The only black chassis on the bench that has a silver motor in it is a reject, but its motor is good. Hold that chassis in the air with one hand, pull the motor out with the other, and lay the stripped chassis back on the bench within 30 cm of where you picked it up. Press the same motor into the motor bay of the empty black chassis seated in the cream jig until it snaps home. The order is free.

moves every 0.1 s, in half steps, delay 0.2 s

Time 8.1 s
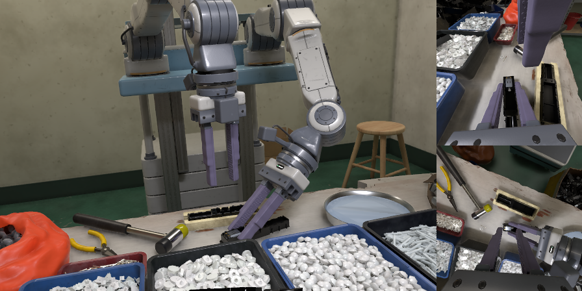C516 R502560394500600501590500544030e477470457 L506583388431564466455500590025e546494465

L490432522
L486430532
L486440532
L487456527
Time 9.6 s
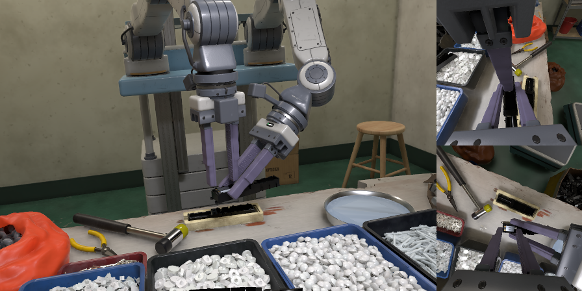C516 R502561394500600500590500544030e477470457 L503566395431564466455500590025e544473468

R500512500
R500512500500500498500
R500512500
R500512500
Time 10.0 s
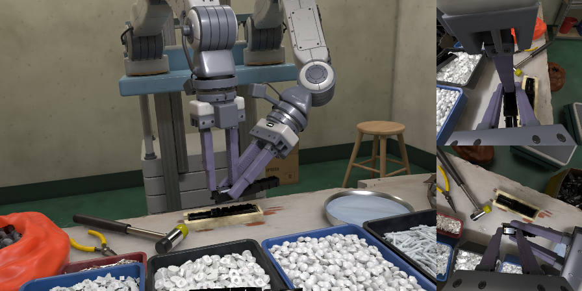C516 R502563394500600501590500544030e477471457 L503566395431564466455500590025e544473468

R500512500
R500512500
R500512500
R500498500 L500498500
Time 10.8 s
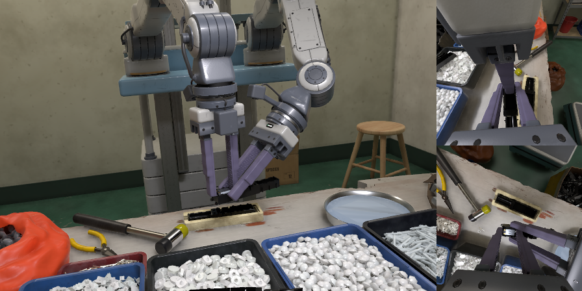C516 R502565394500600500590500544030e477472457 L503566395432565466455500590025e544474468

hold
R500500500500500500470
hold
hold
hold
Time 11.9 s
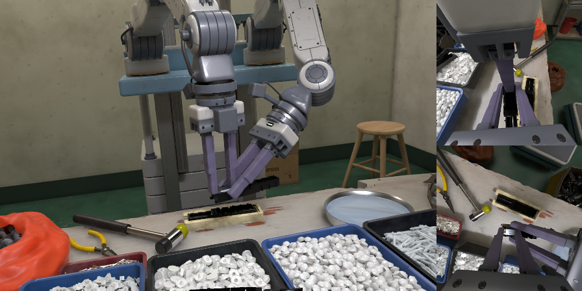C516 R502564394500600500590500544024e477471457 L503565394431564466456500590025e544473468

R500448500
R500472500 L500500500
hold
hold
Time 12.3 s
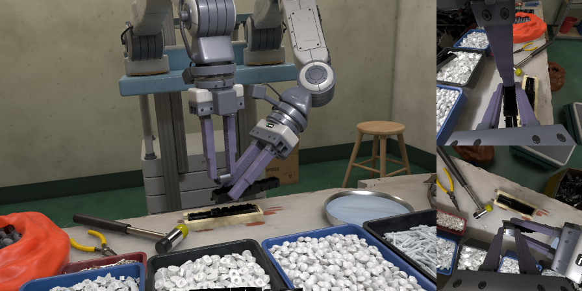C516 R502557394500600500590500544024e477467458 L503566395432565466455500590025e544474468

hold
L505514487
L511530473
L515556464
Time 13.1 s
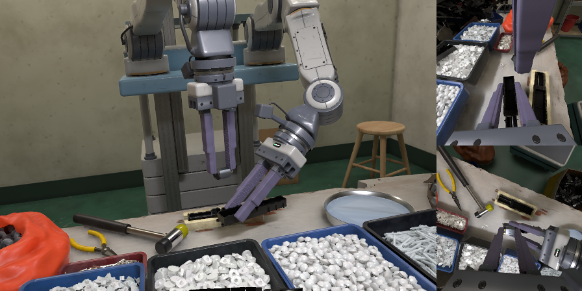C516 R502555394500600500589500546024e477467459 L506576389432565466456500590025e545484466

R500500500500386500500 L500528498
R500500500500372500500 L500514500
R500498500500368500500 L500506500500500500519
R500500500500366500500 L500502500
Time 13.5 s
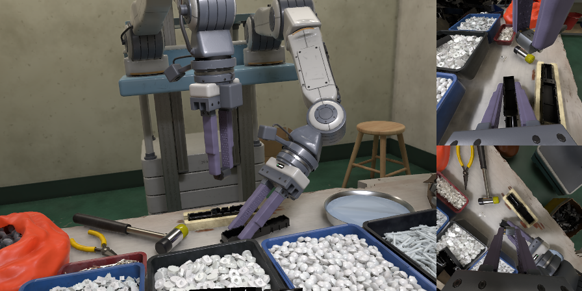C516 R502555394500600500554500584024e477467458 L506583388432565466455500590025e546493465

R500500500500364500500 L500498500
R500500502500364500500 L500478500
R500500502500364500500 L501454504
R500498502500364498500 L508430521
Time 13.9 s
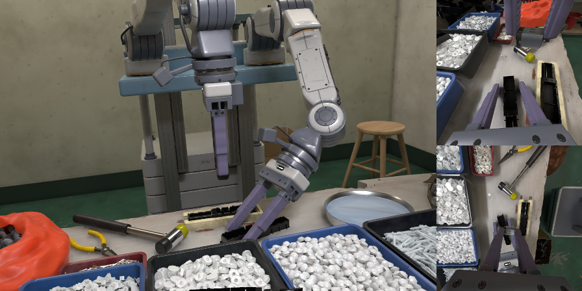C516 R502555394500600500478500598024e477467458 L506583388432565466455500590044e546494465

R500498500500364498500 L519422543
R500498500500364498500 L532432573
R503504503500370500500 L543452595
R518522529508398498500 L548468608
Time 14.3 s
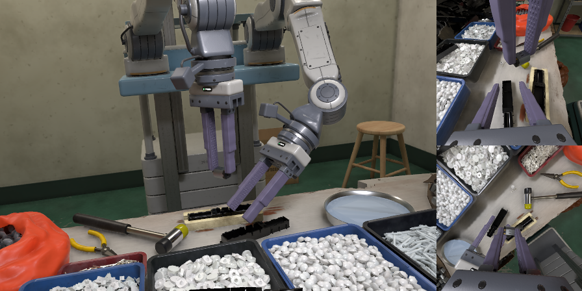C516 R502555394500600501415500552024e477467458 L508572392432565466455500589044e546483466

R537544558516430499500 L549474614
R548568574523456501500 L551476616
R546584572523470501500 L551476616
R534584556519480502500 L548478612
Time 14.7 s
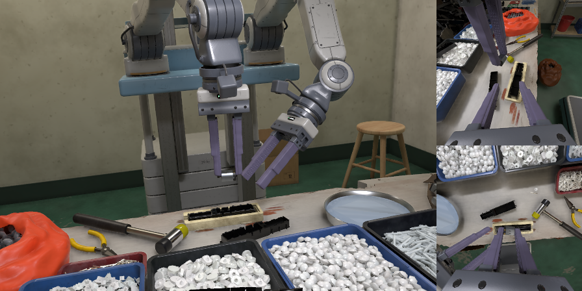C516 R506560400500600506400500498024e478468459 L516566410432565465455500589044e552466472

R522572536512488499500 L545478605
R510544518 L534484581
R503522505502496500500 L524488554
L513494534
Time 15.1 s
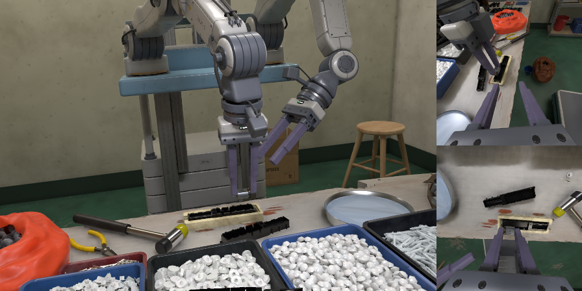C516 R511573409497599516401500486024e484477458 L524562429432565466455500589044e559455479

L512494526
hold
L504498509
hold
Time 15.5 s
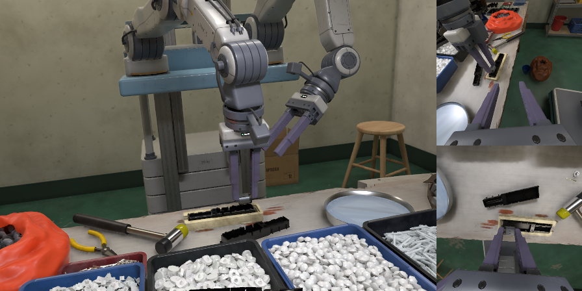C516 R511575409497599517401500485024e484479458 L527561435432565466455500589044e562452482

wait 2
R500500500
R500504500
R502508498
R502512498500498500500
R500514500
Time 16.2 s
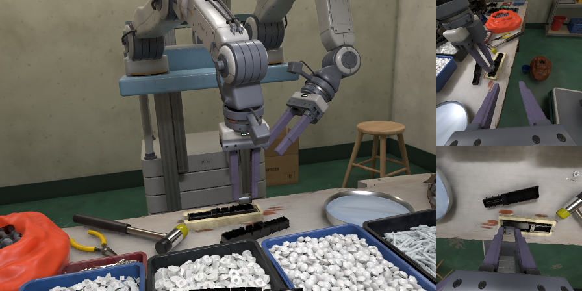C516 R511575409497599517401500485024e484479458 L528561436432565466455500590044e562452483

R500514500
R500514500
R500514500
R500514500
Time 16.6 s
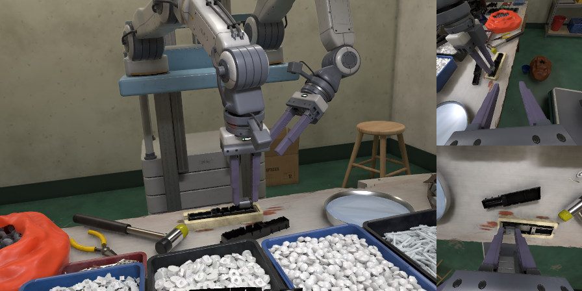C516 R512577409497599517401500484024e485481457 L528561436432565466456500590044e562452483

R500514500
R500514500
R500514500
R498516502
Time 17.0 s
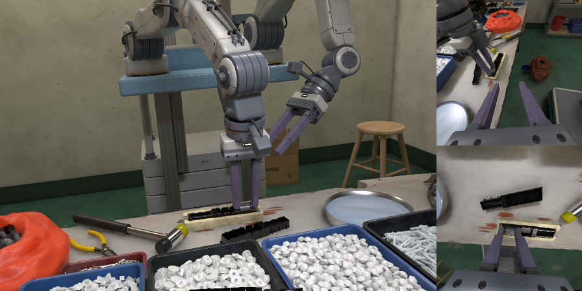C516 R512580409497599517401500484024e485483457 L528561436432565466455500590044e562452483

R498522502
R500500500
hold
hold
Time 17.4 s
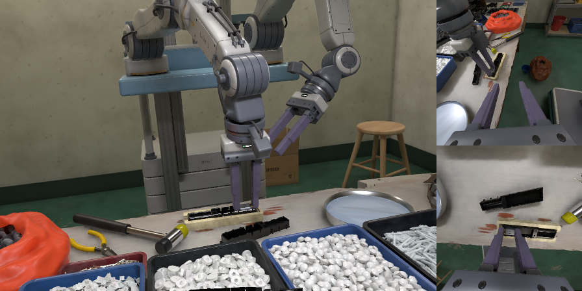C516 R512580409497599516401500484024e485484457 L528561436432565466456500590044e562452483

hold
hold
hold
R500498500500500500510
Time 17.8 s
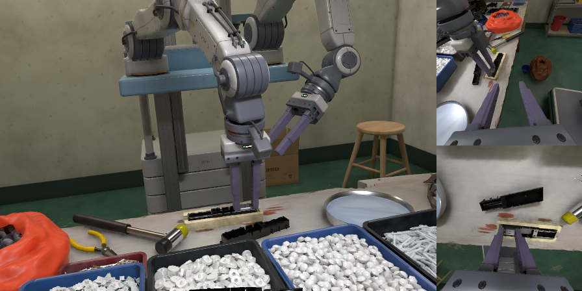C516 R512580409497599517401500484024e485484457 L528561436432565466455500590044e562452483

R500500500500500500506
hold
hold
R498498502
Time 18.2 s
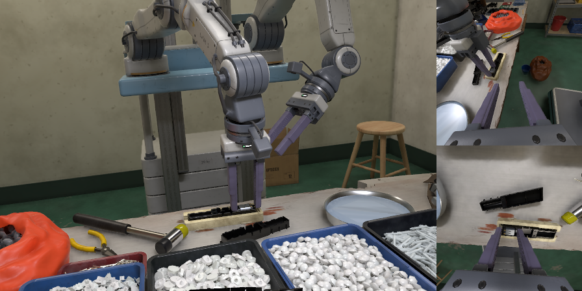C516 R512580409497599517401500484031e485484457 L528561436432565466455500590044e562452483

R498494502502500500500
R500488502504500501500
R500486502506500501500
R500488502
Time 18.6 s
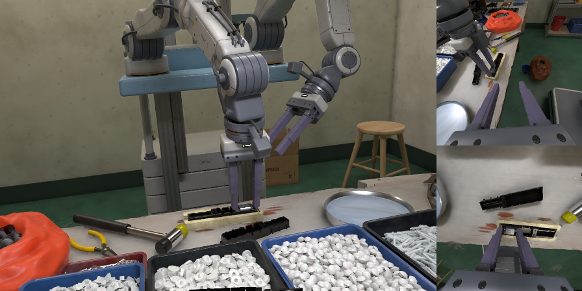C516 R511580409497598517401500484030e485483457 L528561436432565466455500590044e562452483

hold
R500496500502500500500
hold
hold
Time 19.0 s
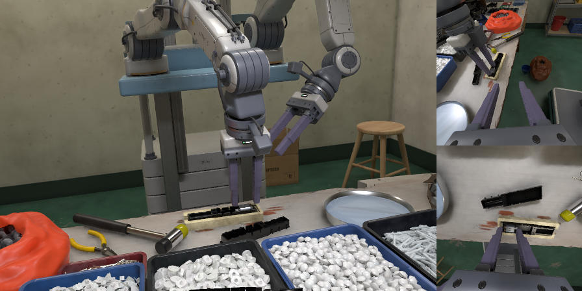C516 R512578409497598520401500484030e485484457 L528561436432565466455500590044e562452483

hold
R500500500500500500470
hold
hold
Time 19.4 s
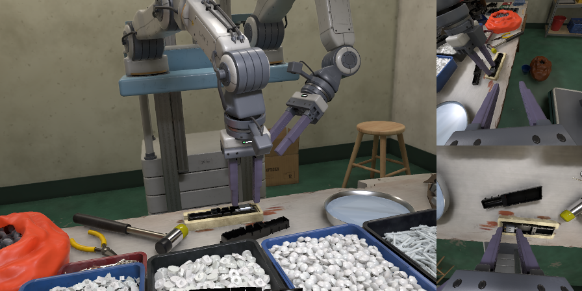C516 R512578409497598520401500484030e484485456 L528561436432565466455500590044e562452483

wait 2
R500506500
R500510500
R500514500
R500514500
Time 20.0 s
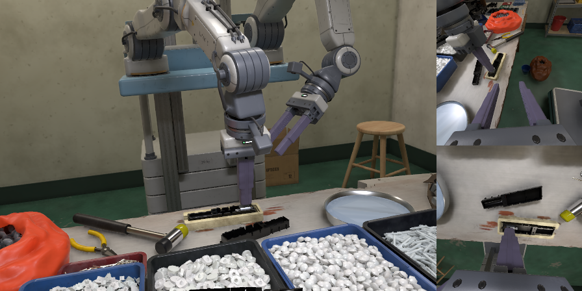C516 R512578409497598520401500484000e484485456 L528561436432565466455500590044e562452483

R500514498
R500516498
hold
R500516498
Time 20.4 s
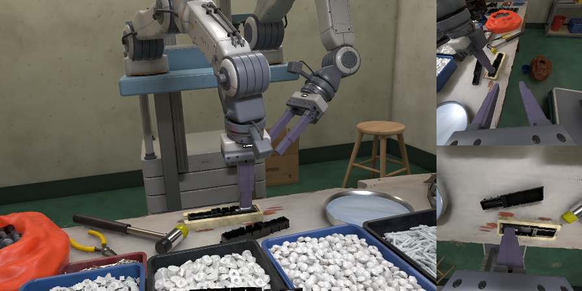C516 R512579409497598520401500484000e485486456 L528561436432565466456500590044e562451483

hold
hold
hold
R500516498
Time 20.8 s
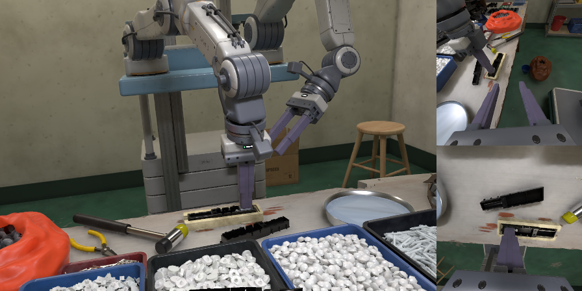C516 R512580409497598520401500484000e485487456 L528561436432565466455500590044e562452483

R500522498
R500528498
R500534500
R498540500
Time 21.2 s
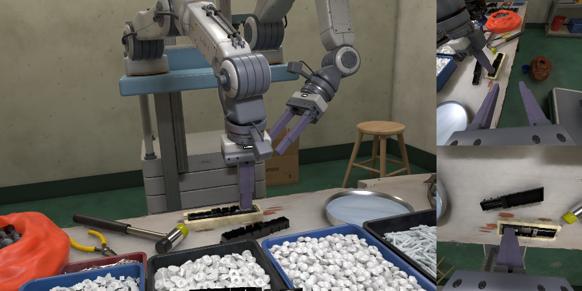C516 R512580409497598520401500484000e485488456 L528561436432565466455500590044e562452483

R498544502
R498546502
hold
R499548504496500499500
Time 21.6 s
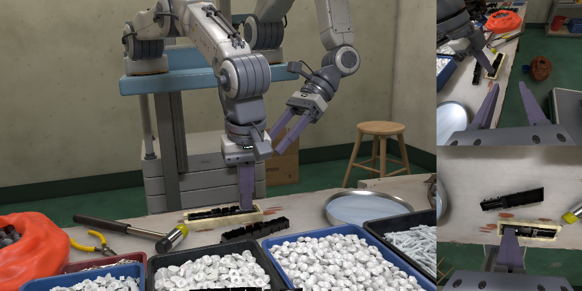C516 R512580409497598520401500485000e485488456 L527561436432565466456500590044e562452483

R499548504489500498500
R497546507481500498500
R497546507474500495500
R498546509471500496500
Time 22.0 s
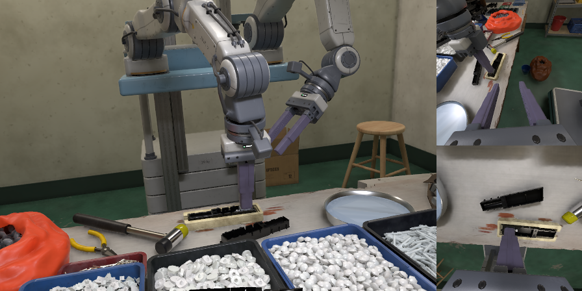C516 R512580409498599517401500485000e485486456 L527561436432565466456500590044e562452483

R498544509472500496500
R498544509477500497500
R498546509485500497500
hold
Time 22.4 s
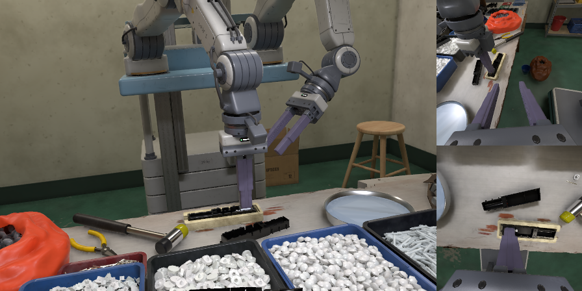C516 R512580409500600501401500485000e485473460 L528561436432565466456500590044e562452483

hold
R498544509500500500500
hold
hold
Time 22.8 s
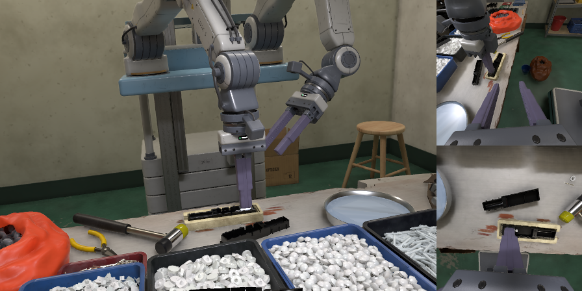C516 R512580409501600495401500485000e485469461 L527561436432565466456500590044e562452483

hold
R498502502
R497498507502500500540
R498468509502498502540
R497432505502498502540
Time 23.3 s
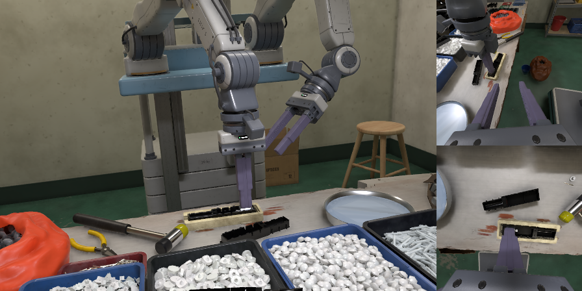C516 R512580409501600495401500485000e485469462 L528561436432565466455500590044e562452483

R500404500504500501511
R500400500506500501500
R498418500506500501500
R498438500
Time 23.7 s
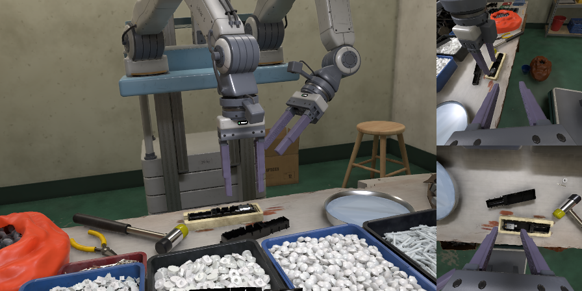C516 R512571410500600497401500484050e484463464 L528561436432565466455500590044e562451483

R500464500
R500484502502500500500
hold
hold
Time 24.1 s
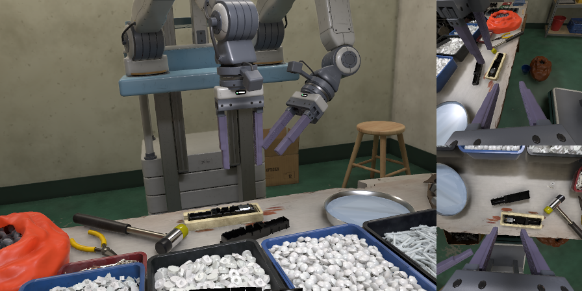C516 R511559410500600499401500484050e482457466 L527561436432565466456500590044e562451483

hold
hold
hold
hold
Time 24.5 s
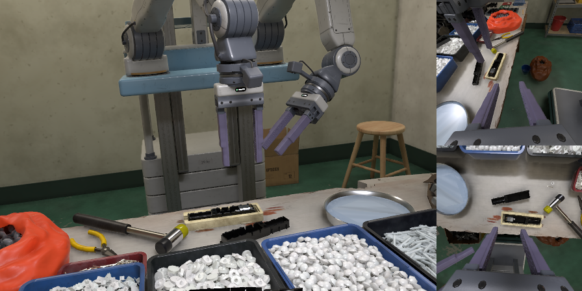C516 R511558410500600500401500484050e482457466 L528561436432565466456500590044e562451483

hold
hold
hold
hold
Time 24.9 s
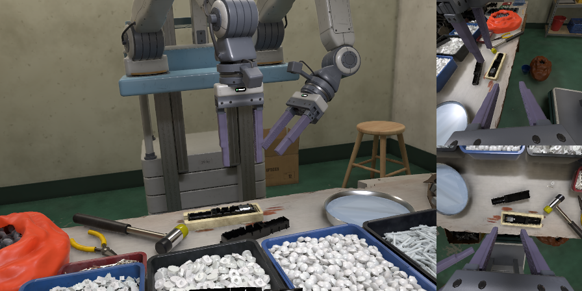C516 R511558410500600500401500484050e482457466 L528561436432565466456500590044e562451483

done
